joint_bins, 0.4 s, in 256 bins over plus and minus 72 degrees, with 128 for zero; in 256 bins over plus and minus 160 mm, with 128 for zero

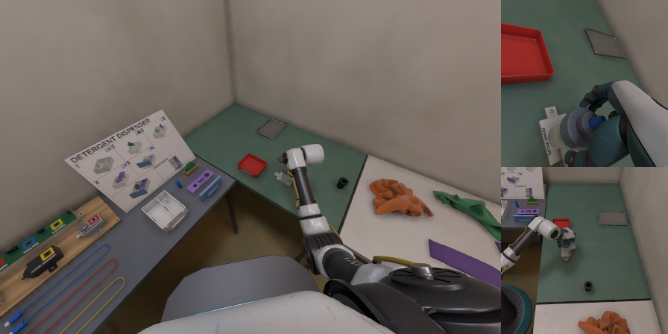R joints 19 9 91 9 -73 2, 545 -287 94, 0 1 -100, 100 -2 0, 64, tips 15 7 124, 24 86 125, 6 86 126, -10 40 67, -21 39 59. Torso joints 421. Base. Camera 70 -17 719, 63 -11 -77, -17 -98 0

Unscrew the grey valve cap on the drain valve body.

138 109 104 64 115 213 171 128 128 128 128 128 128 128 128 128 128 128 128 128 128 128 128 128 128 128
